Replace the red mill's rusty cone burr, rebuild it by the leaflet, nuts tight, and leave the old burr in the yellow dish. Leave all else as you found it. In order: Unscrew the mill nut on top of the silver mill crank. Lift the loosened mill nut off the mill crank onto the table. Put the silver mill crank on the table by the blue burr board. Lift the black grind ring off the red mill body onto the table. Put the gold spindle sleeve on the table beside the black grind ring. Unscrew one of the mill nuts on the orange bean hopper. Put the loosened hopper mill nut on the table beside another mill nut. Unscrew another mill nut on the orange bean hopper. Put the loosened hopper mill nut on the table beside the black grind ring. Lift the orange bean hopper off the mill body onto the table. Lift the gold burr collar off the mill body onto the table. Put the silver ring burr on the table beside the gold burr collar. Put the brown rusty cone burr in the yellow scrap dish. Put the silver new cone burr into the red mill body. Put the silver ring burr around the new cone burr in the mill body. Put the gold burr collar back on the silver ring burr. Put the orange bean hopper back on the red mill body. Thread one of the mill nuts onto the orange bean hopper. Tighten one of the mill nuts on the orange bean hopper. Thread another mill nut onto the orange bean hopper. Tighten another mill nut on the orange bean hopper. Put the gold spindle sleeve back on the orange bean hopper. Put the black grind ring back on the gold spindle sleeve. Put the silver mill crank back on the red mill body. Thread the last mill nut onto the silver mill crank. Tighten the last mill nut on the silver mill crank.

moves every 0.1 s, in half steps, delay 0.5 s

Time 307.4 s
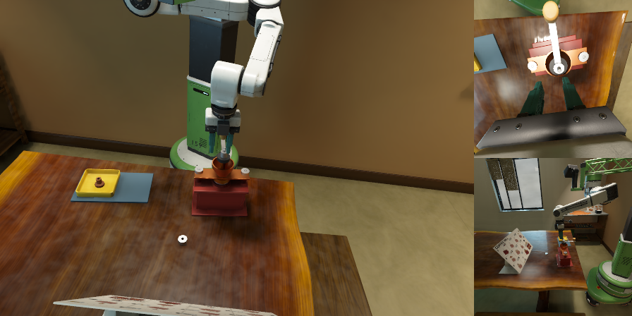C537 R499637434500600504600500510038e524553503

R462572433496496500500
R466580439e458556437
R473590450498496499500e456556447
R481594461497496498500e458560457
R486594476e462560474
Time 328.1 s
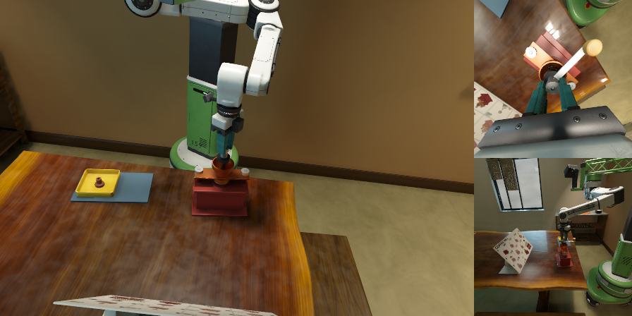C537 R505639444500600500570500571026e525554519

R500502500500614500500e499494495
R500502500500614500500
R500502500500614500500e499490493
R500502500500614500500
R500502500500614500500
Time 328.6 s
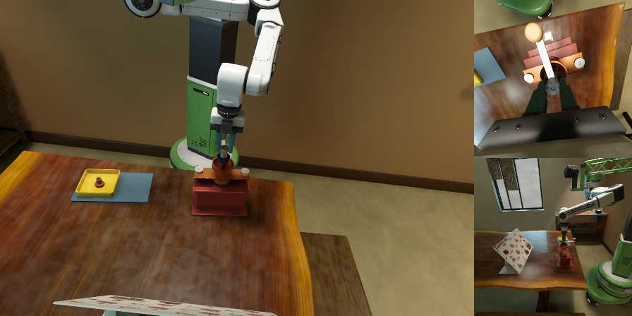C537 R505639444500600500597500476026e525551519

R500502500498614499500e500496500
R500502500498614499500
R500502500500616500500e499492493
R500502500500616500500
R500502500500614500500
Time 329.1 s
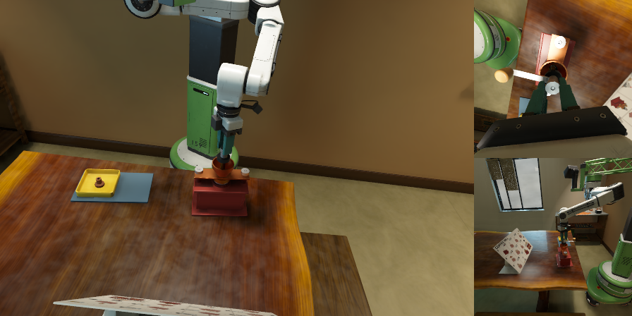C537 R505639444500600500529500404026e525550518

R500502500500608500513e500494496
R500502500500578500500
R500502500500542500500
R500502500500518500500
R500502500500502500500
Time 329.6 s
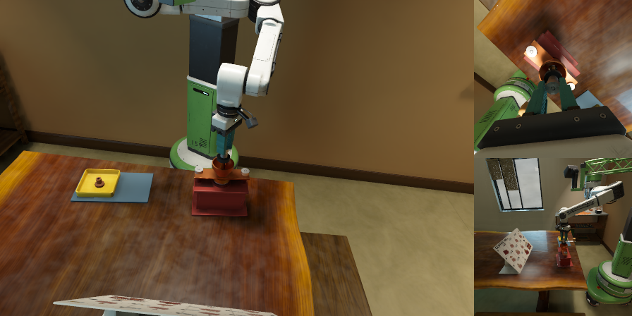C537 R505639444500600500432500426026e525548517

R500498500500458500500
R500498500500412500500e499502502
R500498500498390499500
R500498500500386500500
R500496500500386500500e501502503
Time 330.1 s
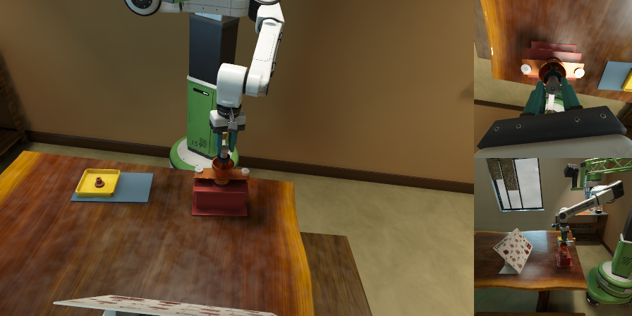C537 R505640444500600500406500467039e525548517

R500502500500384500500
R500502500500384500500e500502500
R499502502500384500500
R500498500500386500500
R500498500500386500500e500506500
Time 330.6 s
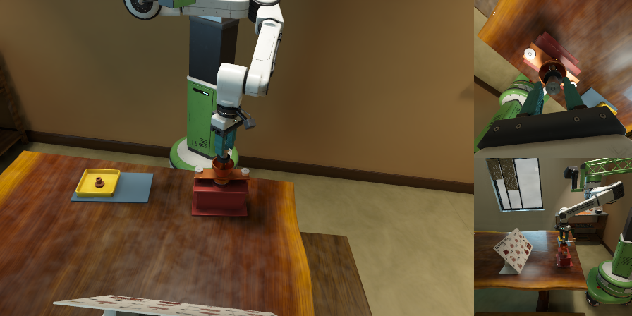C537 R505639444500600500459500409039e525549518

R500500500500384500500
R500500500500384500500e500504500
R500500500500386500500
R500498500500386500500
R499498502500384500500e499510502
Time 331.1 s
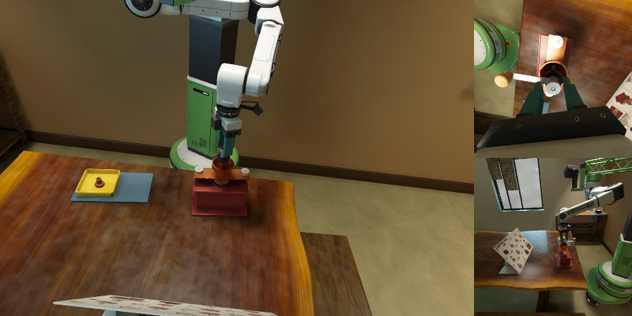C537 R505640444500600500558500419039e525550518

R499500502500384500500
R500500500500386500500e500504500
R500500500500386500500
R500498500500384500500
R500498500499384502500e499512506
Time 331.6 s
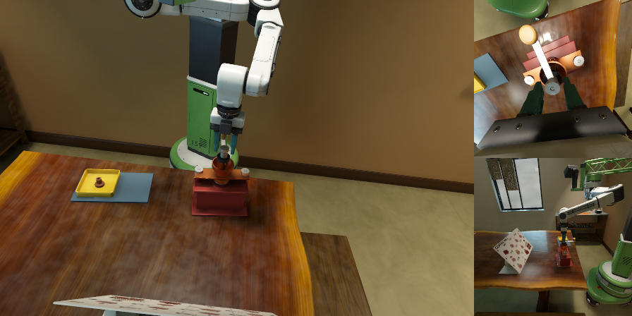C537 R505640444500600500600500509039e525553519

R500500500500386500500
R500502500500386500500e499510502
R498502499500384500500
R500498500500384500500
R500498500500386500500e499514506
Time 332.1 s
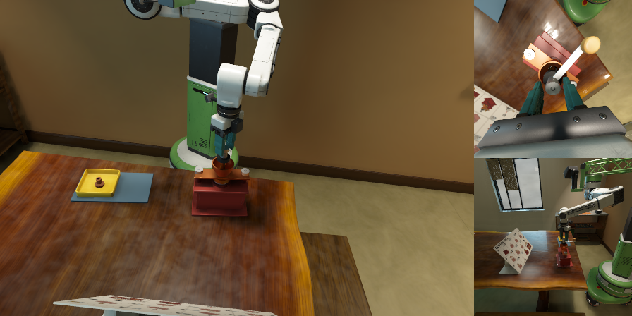C537 R505640444500600500542500591039e525555520

R499500502500392500479
R500500500500424500500e500506504
R500500500500462500500
hold
hold
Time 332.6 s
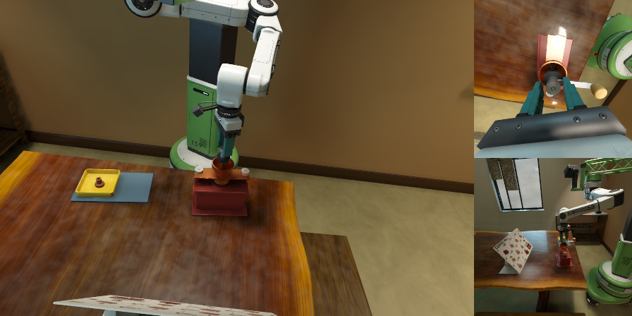C537 R505640444500600500443500582039e525559521

hold
hold
hold
R500500500498544499492
R500500500498588499500e501488498
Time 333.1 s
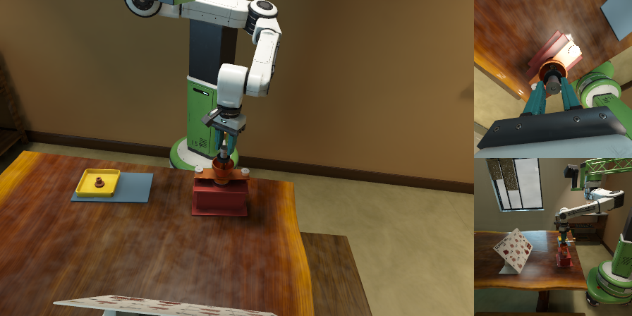C537 R505640444500600500412500548026e525560521

R500500500500608500500
R500500500501610498500e502480492
R500500500500610500500
R500500500500610500500
R500500500500610500500e500490496
R500500500500612500500
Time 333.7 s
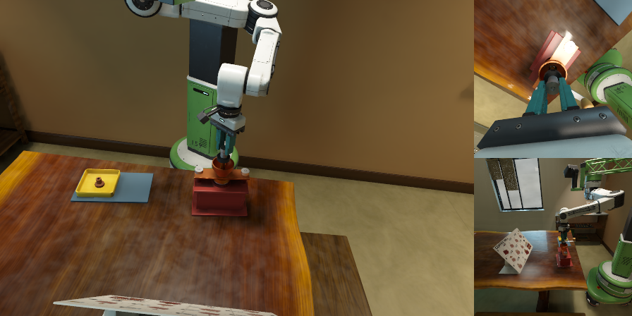C537 R505640444500600500438500579026e525558521

R500500500500612500500e501486494
R499500502500610500500
R499500502500610500500
R499500502500610500500e501488498
R499500502500610500500
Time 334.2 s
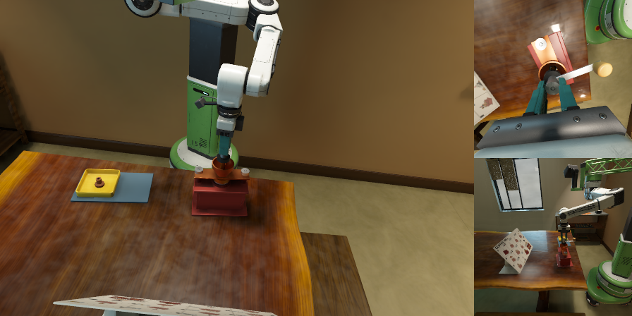C537 R505640444500600500532500595026e525555520

R499500502500610500500
R499500502500612500500e500490496
R500500500500612500500
R500500500500610500500
R500500500500610500500e500494496
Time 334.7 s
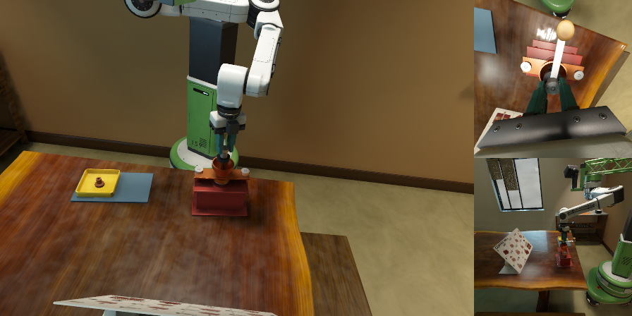C537 R505640444500600500597500524026e525552519

R500500500500610500500
R500500500500610500500
R500500500500610500500
R500500500500612500500
R500500500500612500504
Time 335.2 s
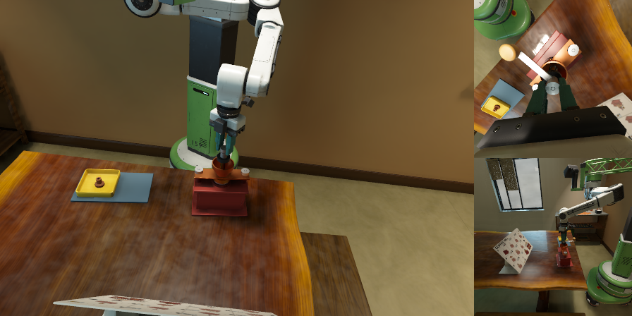C537 R505640444500600500573500431026e525551518

R500500500500608500500e499484493
R500500500500592500500
R500500500500576500500
R500500500500566500500e501496503
R500500500500560500500
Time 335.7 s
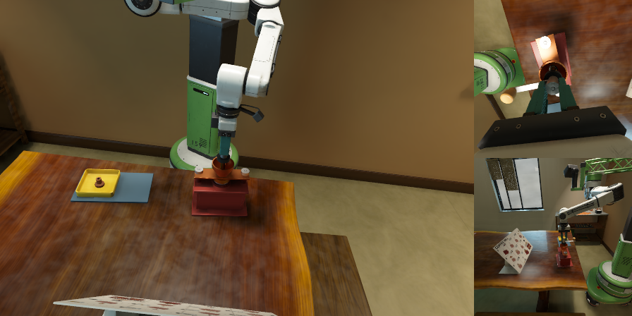C537 R505640444500600500482500402025e525550518

R499500502500542500500
R500500500500518500490
hold
hold
hold
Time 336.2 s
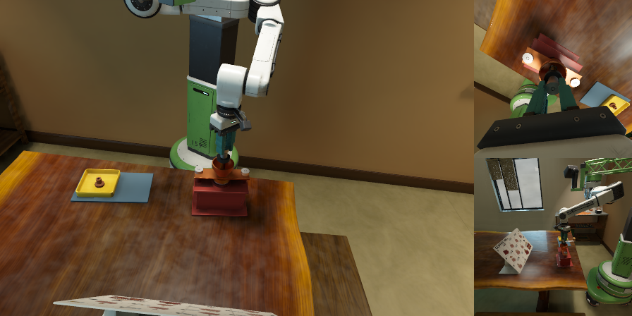C537 R505640444500600500421500438026e525548517

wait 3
R500500500500520500500
R500500500500536500500
R500500500500544500500e500494500
R499500502500542500500
R499500502500528500500
hold
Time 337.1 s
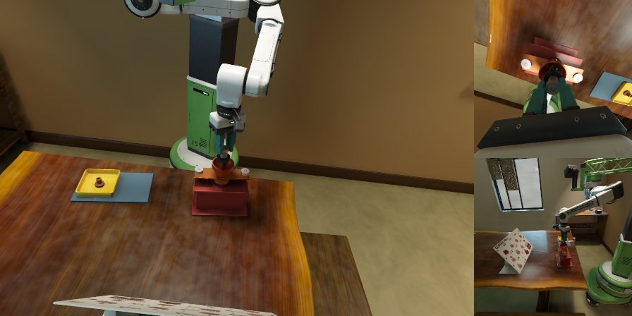C537 R505640444500600500414500449026e525548517

hold
R500500500500502500515
hold
hold
hold
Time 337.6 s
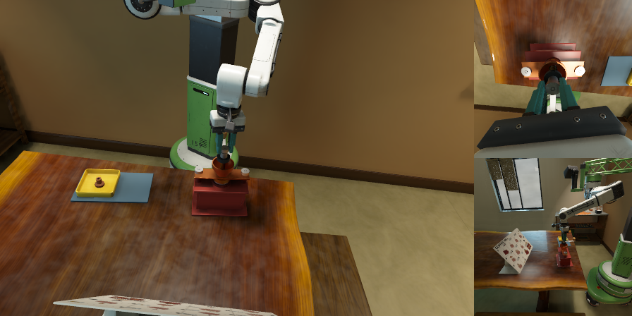C537 R505640444500600500403500476026e525548517

hold
hold
hold
hold
R500480500
R499460502500496500525
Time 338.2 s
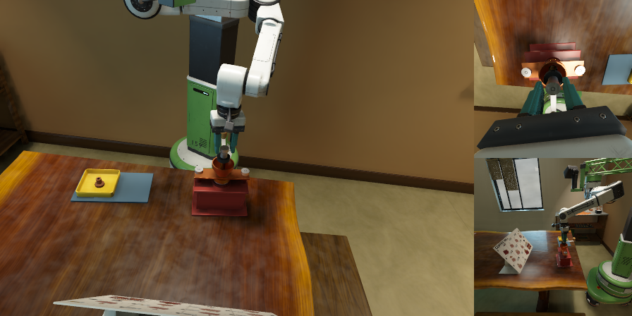C537 R505640444500600500403500477041e525548517

R495446504500470500500
R490446510500440500540e496462511
R484448516500420500540e495456518
R478454522500410500540e494460519
R473460526500406500540e493464521
R472462525500410500534e492464518
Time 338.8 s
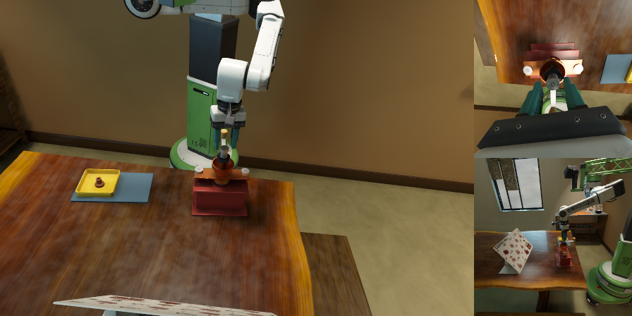C537 R505633445500600500405500469041e525544518

R479470520500434500500e493470517
R485478514501460503500e495478513
R491490508501482503500e497490505
Re499498502
hold
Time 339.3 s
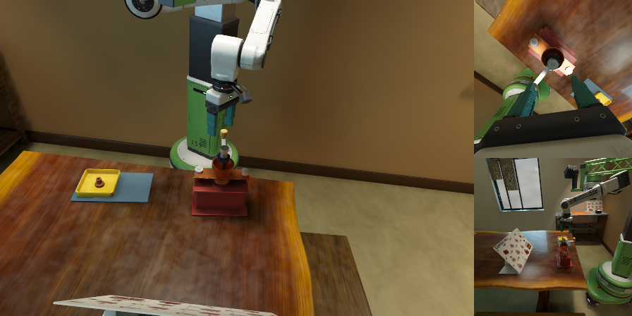C537 R499622450501600500454500411078e523533523

hold
hold
hold
hold
hold
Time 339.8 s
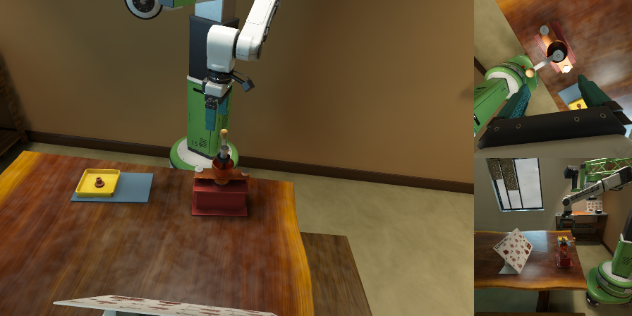C537 R497619452500600500471500404094e523531525

hold
hold
hold
hold
hold
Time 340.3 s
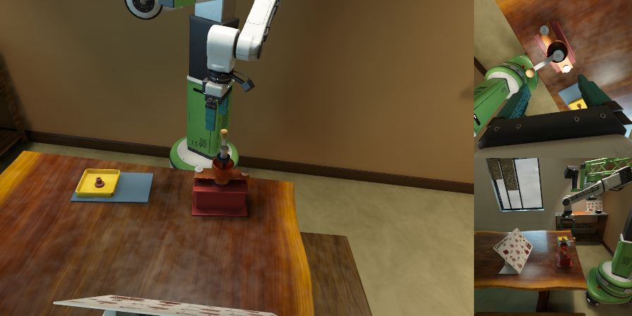C537 R497619452500600500471500404094e523531525

hold
hold
hold
hold
hold
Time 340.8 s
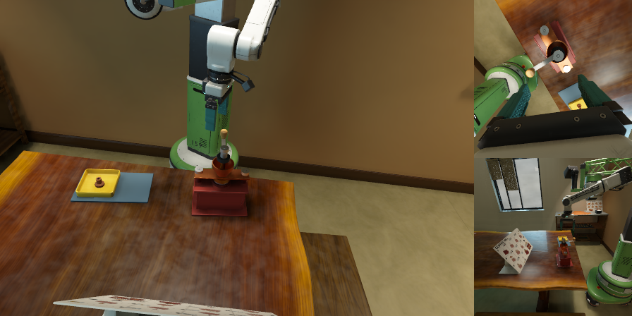C537 R497619452500600500471500404094e523531525

done
